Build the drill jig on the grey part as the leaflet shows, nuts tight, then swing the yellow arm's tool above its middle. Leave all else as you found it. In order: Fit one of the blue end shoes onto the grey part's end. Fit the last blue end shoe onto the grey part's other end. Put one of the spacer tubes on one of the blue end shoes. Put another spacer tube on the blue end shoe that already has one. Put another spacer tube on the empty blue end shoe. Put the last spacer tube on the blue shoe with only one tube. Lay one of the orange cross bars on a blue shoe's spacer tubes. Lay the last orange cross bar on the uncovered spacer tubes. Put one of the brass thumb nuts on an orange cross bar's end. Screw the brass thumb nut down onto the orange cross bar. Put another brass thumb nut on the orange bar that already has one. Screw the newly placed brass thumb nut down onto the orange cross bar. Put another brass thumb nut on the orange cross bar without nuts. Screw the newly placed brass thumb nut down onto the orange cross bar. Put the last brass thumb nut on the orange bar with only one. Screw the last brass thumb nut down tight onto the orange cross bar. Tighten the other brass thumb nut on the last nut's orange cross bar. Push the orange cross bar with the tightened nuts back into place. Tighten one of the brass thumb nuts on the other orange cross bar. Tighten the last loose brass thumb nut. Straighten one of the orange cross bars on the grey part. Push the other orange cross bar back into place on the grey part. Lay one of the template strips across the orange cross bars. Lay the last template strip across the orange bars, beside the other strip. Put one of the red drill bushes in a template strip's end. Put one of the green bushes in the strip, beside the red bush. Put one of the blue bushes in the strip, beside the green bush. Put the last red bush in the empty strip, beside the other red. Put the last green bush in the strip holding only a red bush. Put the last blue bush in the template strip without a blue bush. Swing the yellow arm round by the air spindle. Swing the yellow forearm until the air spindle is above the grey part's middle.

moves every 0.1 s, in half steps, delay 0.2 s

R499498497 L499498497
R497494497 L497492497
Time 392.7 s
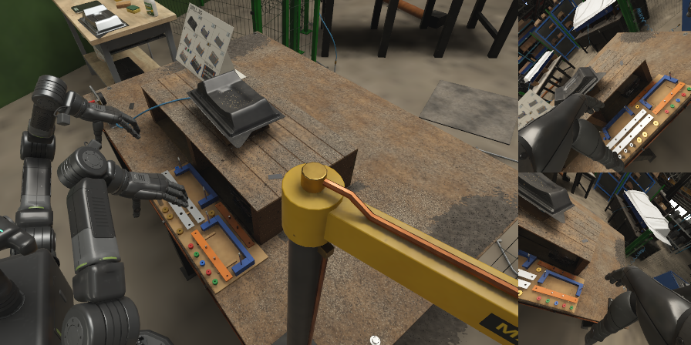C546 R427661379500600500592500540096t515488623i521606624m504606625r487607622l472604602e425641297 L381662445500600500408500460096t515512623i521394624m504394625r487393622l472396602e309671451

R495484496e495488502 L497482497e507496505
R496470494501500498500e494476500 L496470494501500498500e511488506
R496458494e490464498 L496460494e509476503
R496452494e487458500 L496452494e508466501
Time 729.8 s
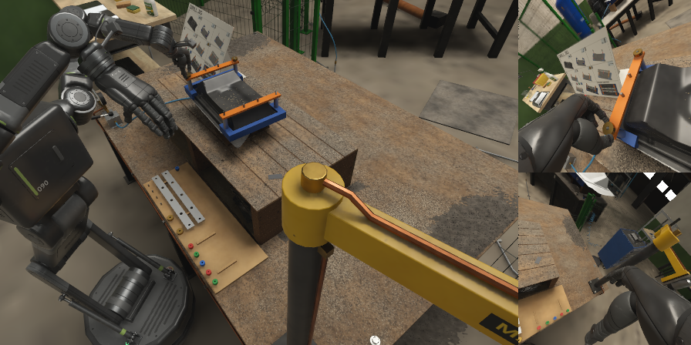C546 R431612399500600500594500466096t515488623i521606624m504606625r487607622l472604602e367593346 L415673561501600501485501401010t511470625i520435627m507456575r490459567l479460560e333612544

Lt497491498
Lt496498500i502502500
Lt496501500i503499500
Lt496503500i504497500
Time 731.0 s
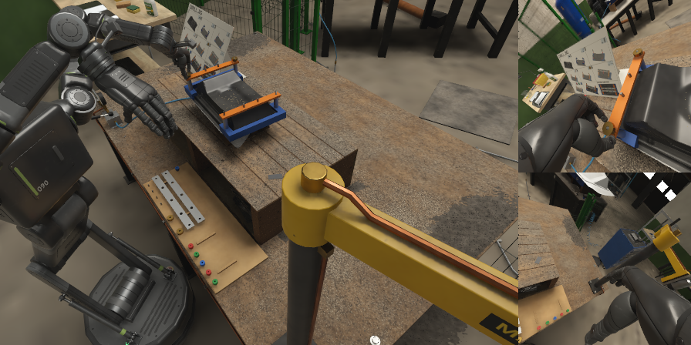C546 R431612399500600500594500466096t515488623i521606624m504606625r487607622l472604602e367593346 L415673561501600501485501401015t517474624i515432626m507456575r490459567l479460560e333612544

Lt498494499
Lt498494499
hold
Lt498494499i502506499
Lt497494499
Li502506499
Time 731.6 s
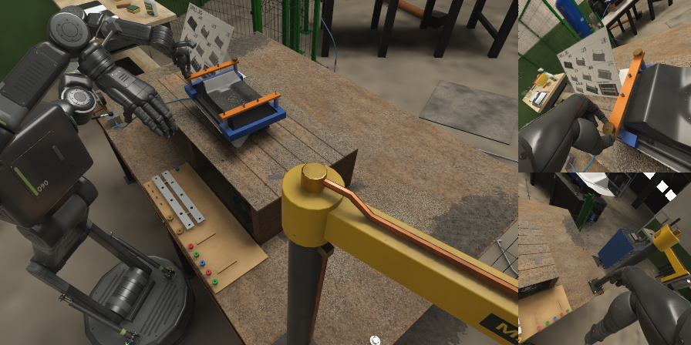C546 R431613399500600500594500466096t515488623i521606624m504606625r487607622l472604602e367593346 L415673561501600501485501401011t516471625i515435626m507456575r490459567l479460560e333612544

Lt497494498i502506498
L499500497
Li502506498
Lt498502500i501498500
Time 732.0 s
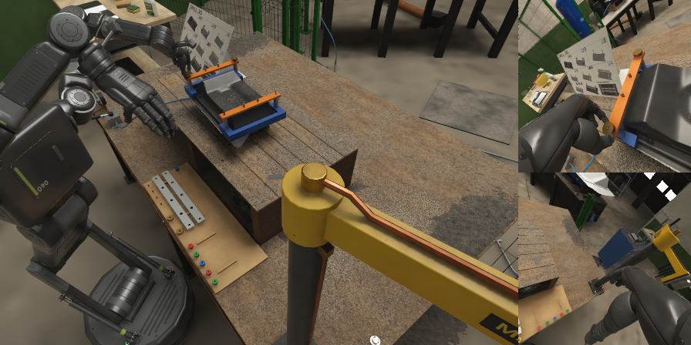C546 R431613399500600500594500466096t515488623i521606624m504606625r487607622l472604602e367593346 L415673561501600501485501401010t513471625i517435626m507456575r490459567l479460560e333612544

Lt498505500i501495500
hold
Lt501503500i499497500
Lt504501500i497499500
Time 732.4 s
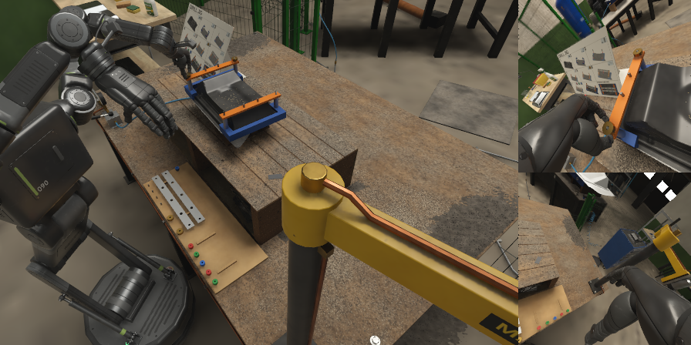C546 R431613399500600500594500466096t515488623i521606624m504606625r487607622l472604602e367593346 L415673561501600501485501401015t511474624i519432626m507456575r490459567l479460560e333612544

Lt505501500i495499500
Lt504499500i497501500
Lt502497500i499504500
Lt501493499i501508499
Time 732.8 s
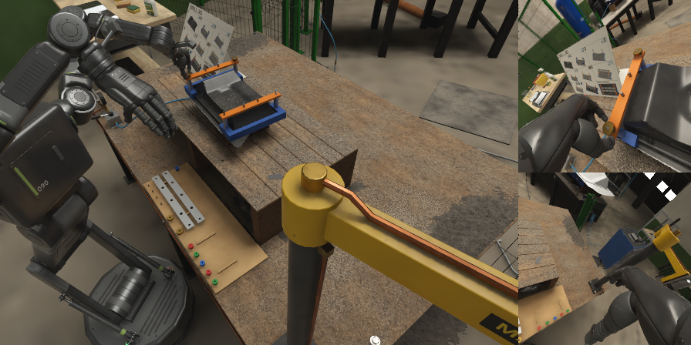C546 R431612399500600500594500466096t515488623i521606624m504606625r487607622l472604602e367593346 L415673561501600501485501401018t516476624i515429626m507456575r490459567l479460560e333612544

Lt500491499i501509499
Lt498493499i501507499
hold
hold
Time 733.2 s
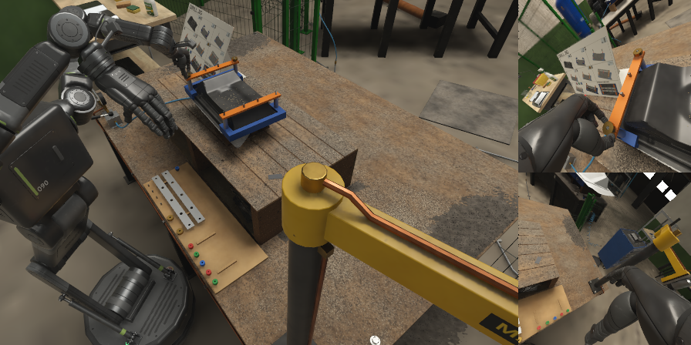C546 R431612399500600500594500466096t515488623i521606624m504606625r487607622l472604602e367593346 L415673561501600501485501401011t516471624i515435626m507456575r490459567l479460560e333612544

Lt499494499
hold
Lt498494499
hold
Li502507499
hold
Lt499501500i501500500
Lt499504500i500496500
Lt499505500i500495500
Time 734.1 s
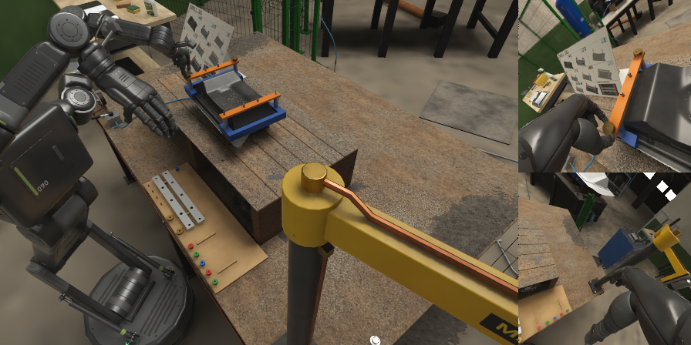C546 R431612399500600500594500466096t515488623i521606624m504606625r487607622l472604602e367593346 L415673561501600501485501401011t515471625i516434626m507456575r490459567l479460560e333612544

L501498496t500503500
Lt502502500i499499500
Li498500500
Lt502500500
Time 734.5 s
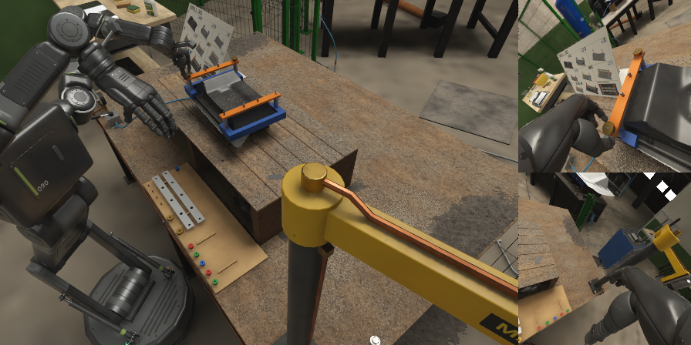C546 R431613399500600500594500466096t515488623i521606624m504606625r487607622l472604602e367593346 L415673561501600501485501401018t515476625i516430626m507456575r490459567l479460560e333612544

Lt501498500i499502500
Lt501494499i500506499
Lt500491499i501509499
Lt499492499i502509499
Li501507499
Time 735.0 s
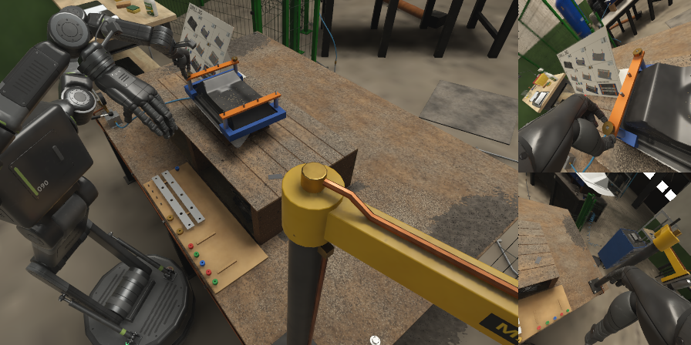C546 R431612399500600500594500466096t515488623i521606624m504606625r487607622l472604602e367593346 L415673561501600501485501401012t517472624i515434626m507456575r490459567l479460560e333612544

Lt499494499
hold
hold
Lt499494499
hold
hold
hold
Lt500494498
Lt500497499i501503499
Lt500503500i501498500
Lt499505500i500496500
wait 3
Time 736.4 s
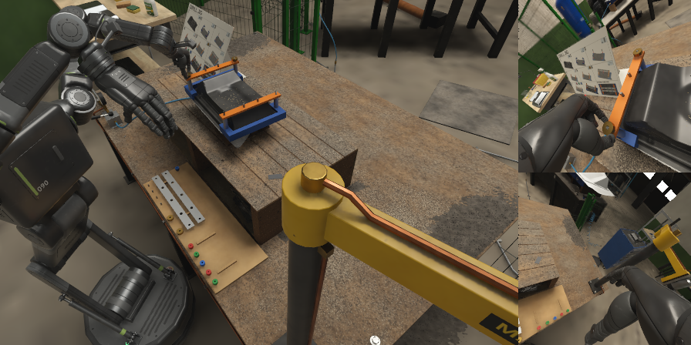C546 R431612399500600500594500466096t515488623i521606624m504606625r487607622l472604602e367593346 L415673561501600501485501401016t515474625i515431626m507456575r490459567l479460560e333612544

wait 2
Li500500499
Li500499499m500501499r500501499l500501500
Lt500498499i500502499
L501494498t500504500i500496500
L501488498m499500500
L501476498
L500462496
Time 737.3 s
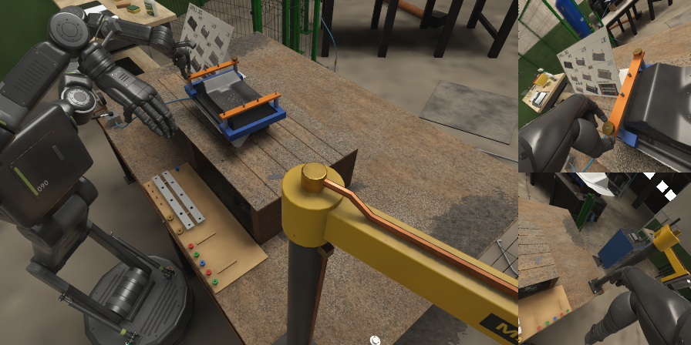C546 R431612399500600500594500466096t515488623i521606624m504606625r487607622l472604602e367593346 L415673561501600501485501401019t515477624i515429625m507457574r490460566l478461560e333612544

L503454486500504500500
L506450472500508500500
L514470445500518500500
L523502417500530500500
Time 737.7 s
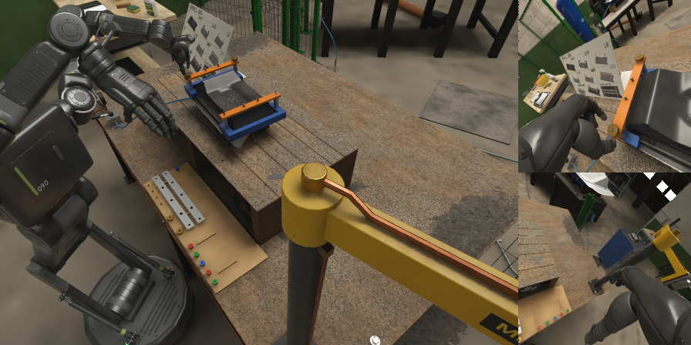C546 R431612399500600500594500466096t515488623i521606624m504606625r487607622l472604602e367593345 L416666560501600501483501401023t515480625i515427626m506457574r490460566l478461560e332610543

L527532399499538502500
L529548393499538502500
L530552398498534499500
L532554397498534499500
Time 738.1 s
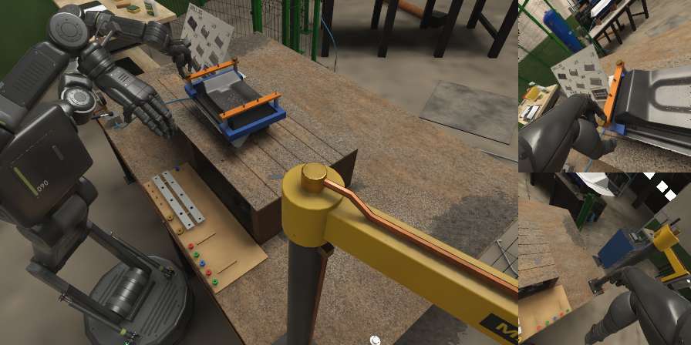C546 R431612399500600500594500466096t515488623i521606624m504606625r487607622l472604602e367593346 L420667544501600501463501407023t515480625i515427626m506457574r490460566l478461560e336612544

L531550399500532500500
L533550395500532500500
L533548395500530500500
L533548395498530499500
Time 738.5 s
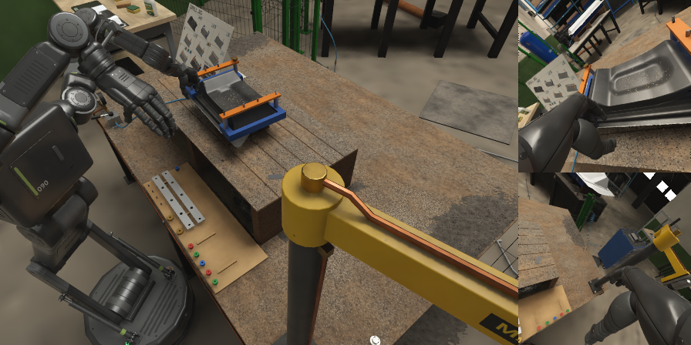C546 R431612399500600500594500466096t515488623i521606624m504606625r487607622l472604602e367593346 L426679523501600501442501418023t515480625i515427626m506457574r490460566l478461560e349618547

L527550395498528499500
L522552395500528500500
L514556399500526500500
L510560399500526500500
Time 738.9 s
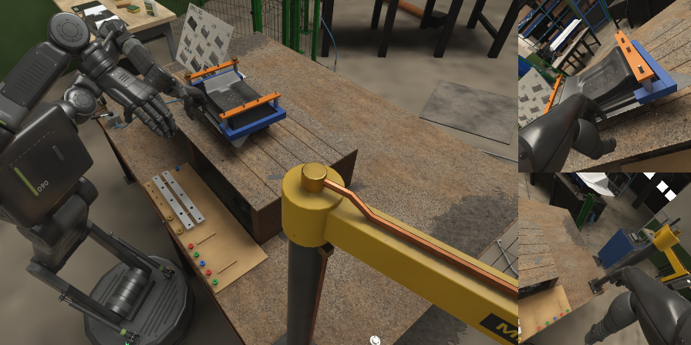C546 R431613399500600500594500466096t515488623i521606624m504606625r487607622l472604602e367593346 L432689502501600500427501432023t515480625i515427626m506457574r490460566l478461560e369634548

L503564401500524500500
L496568402500524500500
L488570406500526500500e547594454
L482572410500526500500
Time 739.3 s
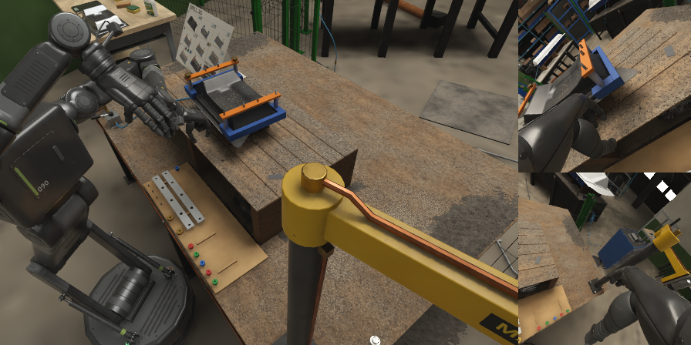C546 R431613399500600500594500466096t515488623i521606624m504606625r487607622l472604602e367593346 L434702482500600500416500446023t515480625i515427626m506457574r490460566l478461560e386662540

L476574416500528500500
L466580419500530500500
L457580426500530500500
L448580434498532499500
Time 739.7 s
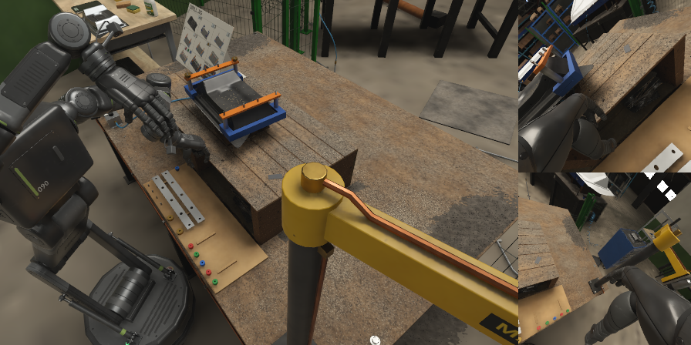C546 R431613399499600500594500466096t515488623i521606624m504606625r487607622l472604602e367593346 L430717464500600500407500463023t515480625i515427626m506457574r490460566l478461560e391678531

L437580445498534499500
L427578456500536500500
L419578465500536500500
L415576477500536500500
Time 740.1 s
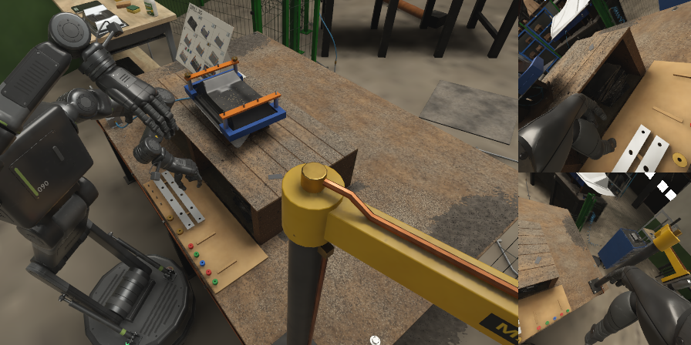C546 R431613399499600500594500466096t515488623i521606624m504606625r487607622l472604602e367593346 L419734452500600500401500485023t515480625i515427626m506457574r490460566l478461560e388689527

L414580485500534500500e465514515
L417580493500532500500e467508515
L433576496497526501500e470508512
L456562498497516501500e478508507
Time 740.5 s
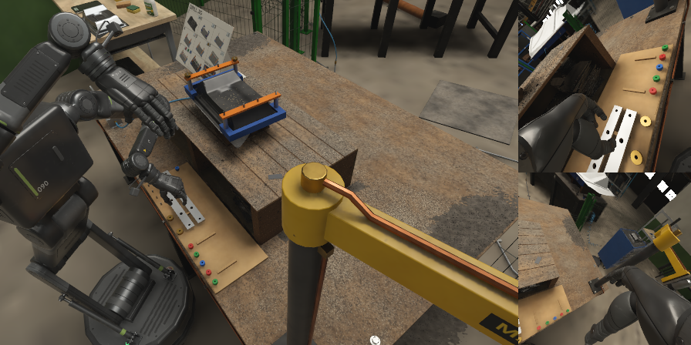C546 R431613399499600500594500466096t515488623i521606624m504606625r487607622l472604602e367593346 L403750448500600501400500510023t515480625i515427626m506457574r490460566l478461560e381693529

L477542500500508500500
L492518499
hold
hold
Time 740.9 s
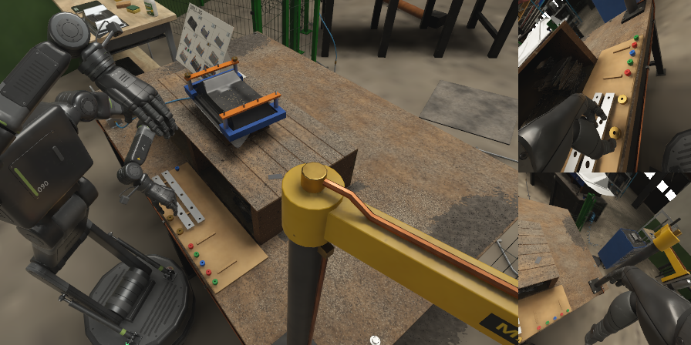C546 R431613399500600500594500466096t515488623i521606624m504606625r487607622l472604602e367593346 L394762448500600500402500520023t515480625i515427626m506457574r490460566l478461560e378694529

hold
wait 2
L501500498
hold
hold
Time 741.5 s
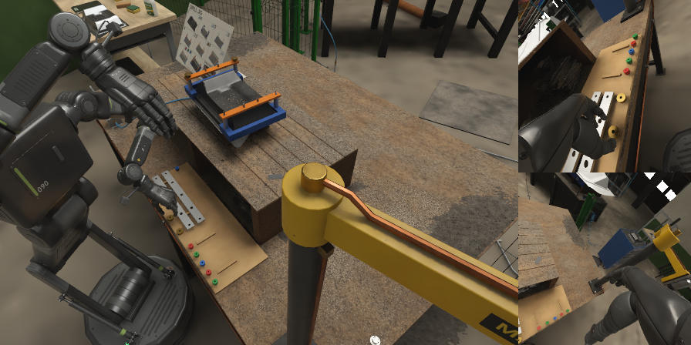C546 R431613399500600500594500466096t515488623i521606624m504606625r487607622l472604602e367593346 L394762448500600500402500520023t515480625i515427626m506457574r490460566l478461560e378694529

L500500500
L499510502
L499522502
L497528501
L498526499
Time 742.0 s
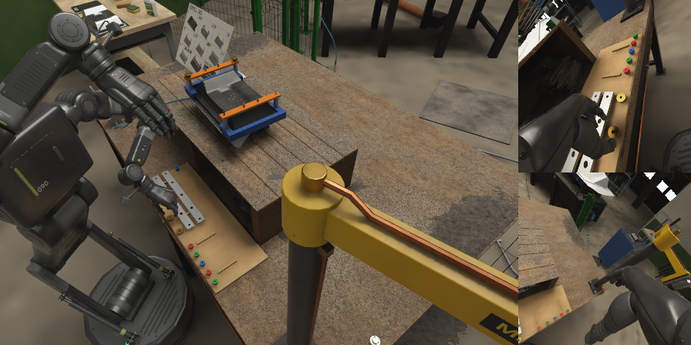C546 R431613399500600500594500466096t515488623i521606624m504606625r487607622l472604602e367593346 L395764448500600500402500520023t515480625i515427626m506457574r490460566l478461560e377695529

L498516499
L499506497
hold
hold
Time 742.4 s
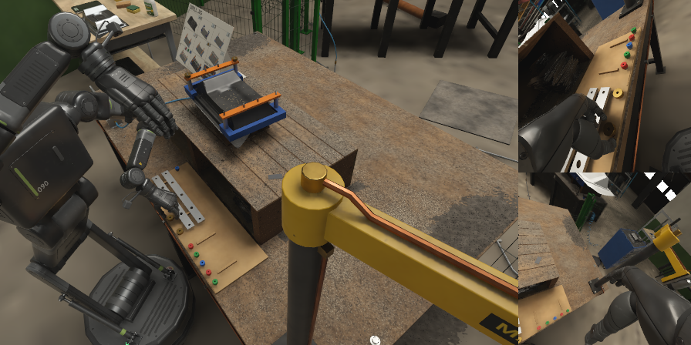C546 R431613399500600500594500466096t515488623i521606624m504606625r487607622l472604602e367593346 L395768448500600500402500520023t515480625i515427626m506457574r490460566l478461560e376696528

hold
Lt500493500i500505500
hold
Lt500494500i500506500
Lt500494500i500506500
Li500506500
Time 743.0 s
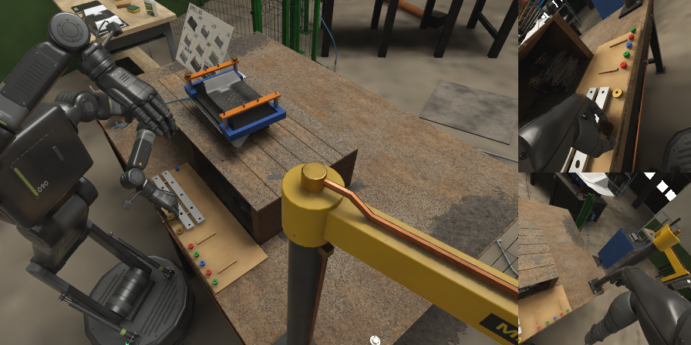C546 R431613399500600500594500466096t515488623i521606624m504606625r487607622l472604602e367593346 L394768448500600500402500520016t515474625i516431626m506457574r490460566l478461560e376696528

Lt500499499i500502499
Lt500495498i500505498m500500499l501500499
Lt501491497i501509497m500500497r500500498l501499498
Lt501488497i501512497r500500497l501500497
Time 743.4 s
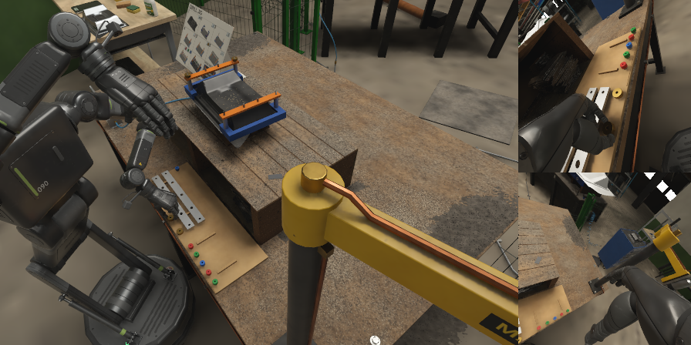C546 R431613399500600500594500466096t515488623i521606624m504606625r487607622l472604602e367593346 L394768448500600500402500520012t515472625i515434626m506457574r490460566l478461560e376696528

Lm500500497l501500497
Lm500500497r500500497
Lm500500497r500500497l500500497
Lm500500497
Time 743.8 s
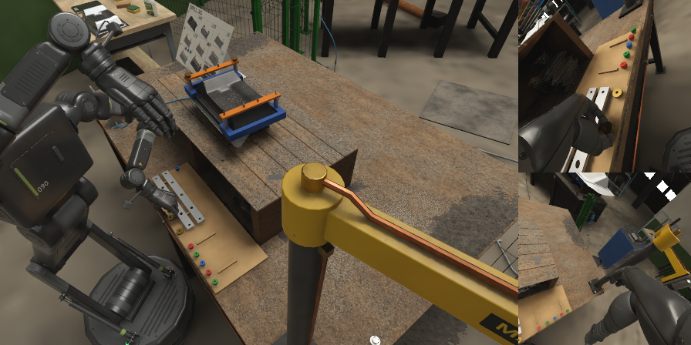C546 R431613399500600500594500466096t515488623i521606624m504606625r487607622l472604602e367593346 L394768448500600500402500520010t515471624i515435625m506456571r491460563l479461556e376696528

Lm500500497r500500497l500500498
Lm500500497l500499498
hold
L498492499m500500497r499499498l500499498
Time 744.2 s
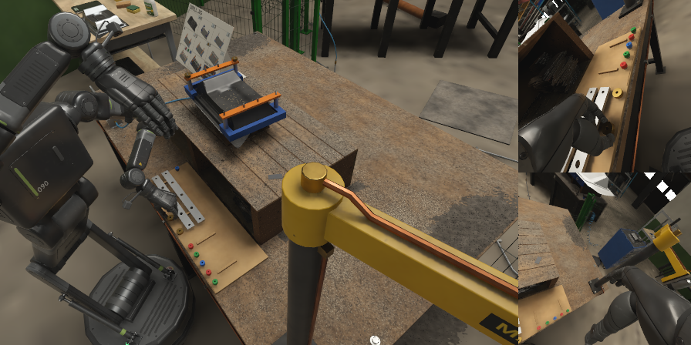C546 R431613399500600500594500466096t515488623i521606624m504606625r487607622l472604602e367593346 L394768448500600500402500520011t515471624i515435625m506456567r491460559l479461554e376696528

L500484500
L501476498
L503472499t500489497m500499499r500498499l500499499
L511458498500506500500
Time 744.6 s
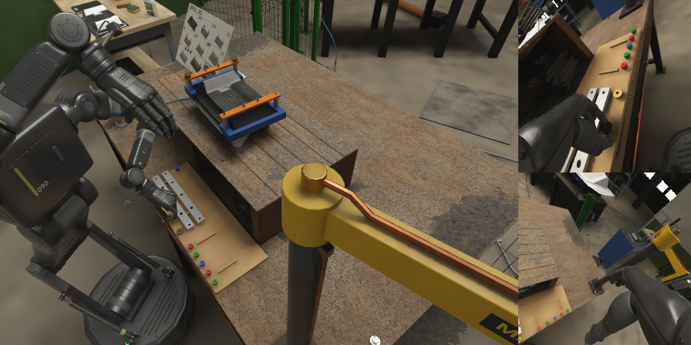C546 R431613399500600500594500466096t515488623i521606624m504606625r487607622l472604602e367593346 L394767448500600500402500520010t515471624i515435625m506456563r490460557l479460551e377695529

L525444501500514500500
L551432502500522500500
L571426505500530500500
L583422507500530500500
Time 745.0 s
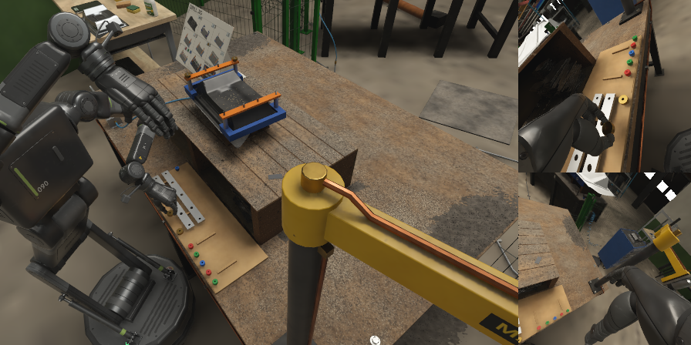C546 R431613399500600500594500466096t515488623i521606624m504606625r487607622l472604602e367593346 L398758448500600500404500526011t515471624i515435625m506455563r490458556l478459551e380688532

L581420511500526500500
L578418514500518500500
L575414517500510500500
L569412521500500500500
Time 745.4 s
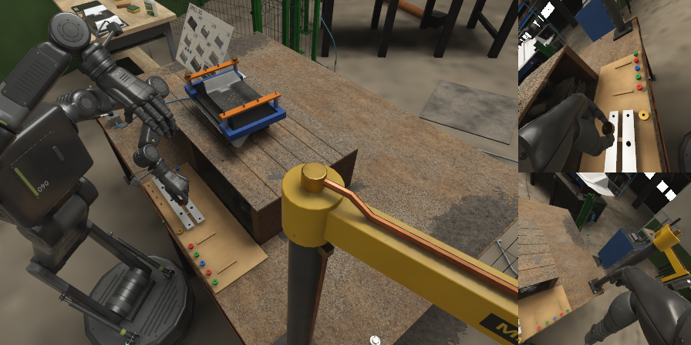C546 R431613399499600500594500466096t515488623i521606624m504606625r487607622l472604602e367593346 L414742450500600500410500545011t515471624i515435625m506455563r490458556l478459551e385671538

L564410524498490499500
L559408526498482499500
L555404529500476500500
L551404530502472501500
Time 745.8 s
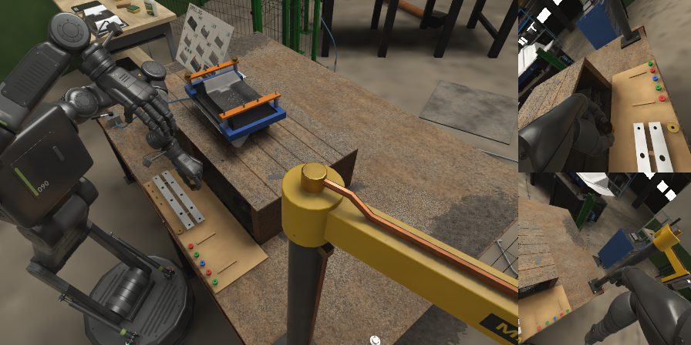C546 R431613399499600500594500466096t515488623i521606624m504606625r487607622l472604602e367594346 L428725455500600500410500543011t515471624i515435625m506455563r490458556l478459551e385660541

L551404530500468500500
L552404528500464500500e519482490
L555406525500462500500e526494486
L563408521500462500500e540506474
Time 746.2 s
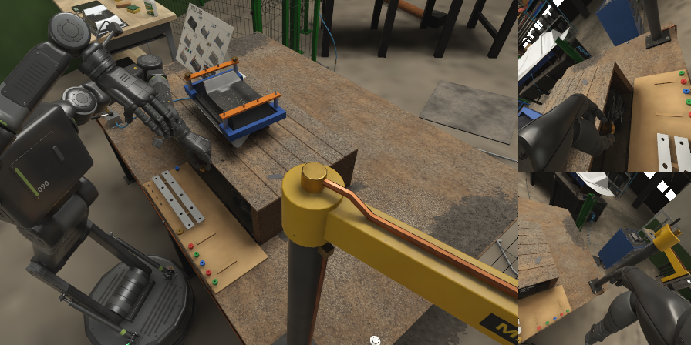C546 R431613399499600500594500466096t515488623i521606624m504606625r487607622l472604602e367594346 L439705461500600499403500523011t515471624i515435625m506455563r490458556l478459551e387656541

L567416521502464501500e546512468
L566418529502464501500e543502469
L559418543502462501500
L536420563501462498500
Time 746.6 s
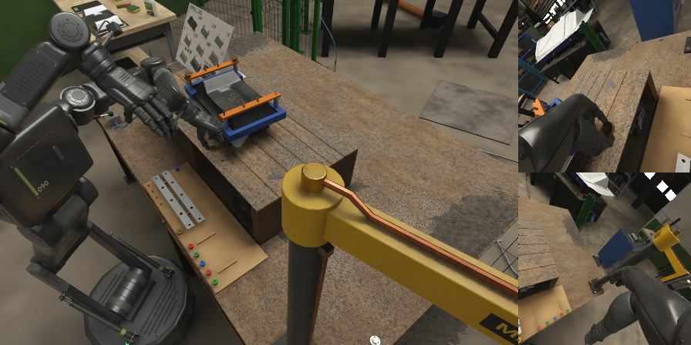C546 R431613399500600500594500466096t515488623i521606624m504606625r487607622l472604602e367593346 L452688466500600499400500497011t515471624i515435625m506455563r490458556l478459551e395657535

L514422576501462498500
L500426585501462498500
L494436585502464501500
L492466567502470501500
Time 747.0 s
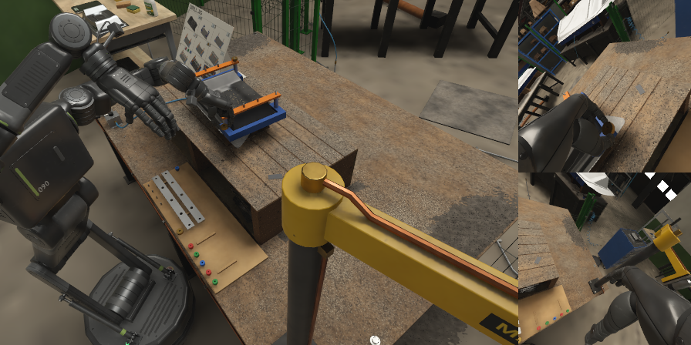C546 R432613399499600500594500466096t515488623i521606624m504606625r487607622l472604602e367593346 L460672480500600499404499471011t515471624i515435625m506455563r490458556l478459551e396653535

L494492545502480501500
L496504522503490499500
L497500507501496498500
hold
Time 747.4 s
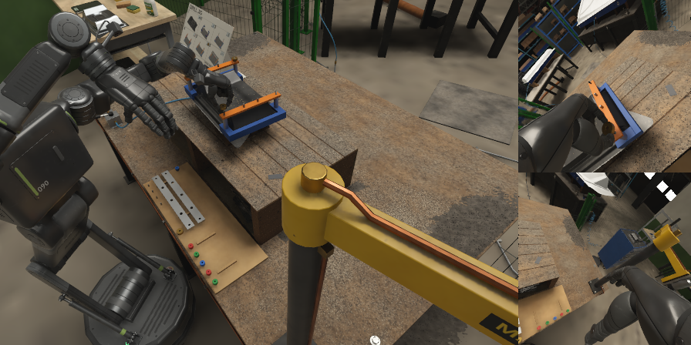C546 R431613399500600500594500466096t515488623i521606624m504606625r487607622l472604602e367593346 L459667493499600500411499454011t515471624i515435625m506455563r490458556l478459551e392651538

hold
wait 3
L497498497
L495496496
Lt499489497i502511497r500499499
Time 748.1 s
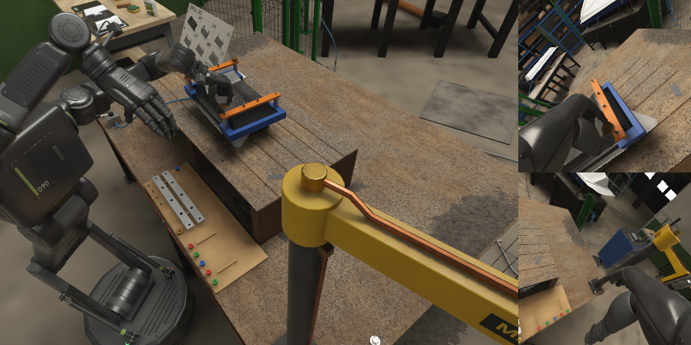C546 R431613399499600500594500466096t515488623i521606624m504606625r487607622l472604602e367593346 L459667493500600500412500453011t515471624i515435625m506455563r490458556l478459551e392651538

L496496499
hold
hold
L499500497
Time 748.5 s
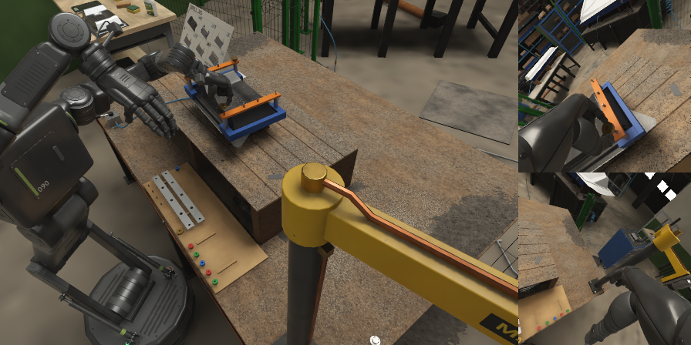C546 R431613399499600500594500466096t515488623i521606624m504606625r487607622l472604602e367593346 L458667493500600500412500453011t514471624i515435625m506455563r490457556l478459551e392651538

L497504497502500501500
L498508495
L498510495
L497510497
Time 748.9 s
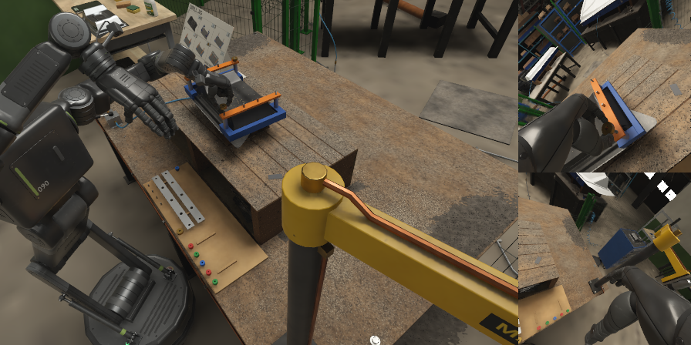C546 R431613399499600500594500466096t515488623i521606624m504606625r487607622l472604602e367593346 L458668493500600500412500453011t514471624i515435625m506455563r490457556l478459551e392651538

L496510499
L496508499
L499508497
L498508499t502489497
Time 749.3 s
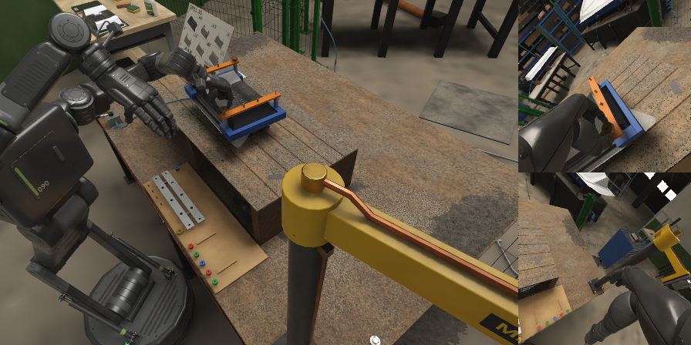C546 R431613399499600500594500466096t515488623i521606624m504606625r487607622l472604602e367593346 L458671492500600500412500453011t514471624i515435625m506455563r490457556l478459551e391651538

L498508499
L496506499
hold
hold
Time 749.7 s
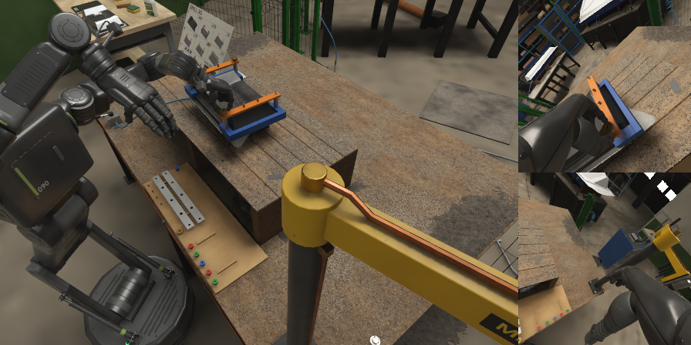C546 R431613399499600500594500466096t515488623i521606624m504606625r487607622l472604602e367593346 L458673492500600500412500453011t515471624i515435625m506455563r490457556l478459551e391651539

hold
Lt500498499i500502499m500500501r500500501l500500501
Lt500504500i500496500m500500502r500501502
Lt500504500i500496500m500500503r500501502l500501502
Lr500501502l501501502
Lt501502500i499498500m500500502r500500502
Lt502501500m500500502l501500502
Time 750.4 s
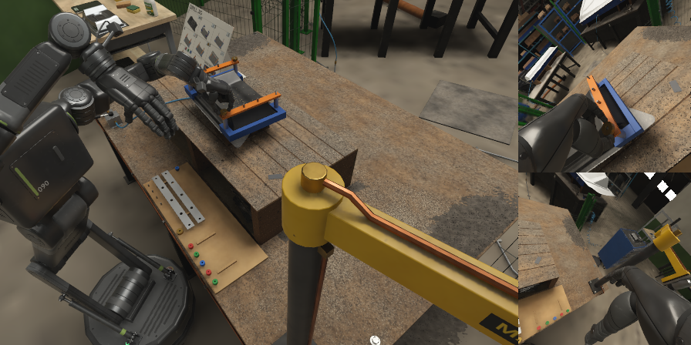C546 R431613399499600500594500466096t515488623i521606624m504606625r487607622l472604602e367593346 L458673492500600500412500453016t515474624i515431625m506455565r490458558l478459552e390651539

Lt502499500i500501500r500500501
Lt501497500i500504500m500500502r500500501
Lt500493499i501508499
Lt500491499i501509499r500500501l500500501
Lt498492499i501508499
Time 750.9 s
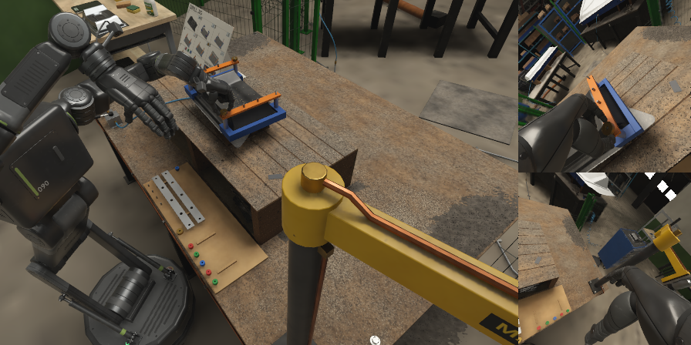C546 R431613399499600500594500466096t515488623i521606624m504606625r487607622l472604602e367593346 L458673492500600500412500453013t516473624i515433625m506456568r490458560l479460554e390651539

Lt498493499m500500501
Lt497493498i503507498
Lt495492498i504508498
Lt494492498i506508498
Lt494490499i506509498r500500501
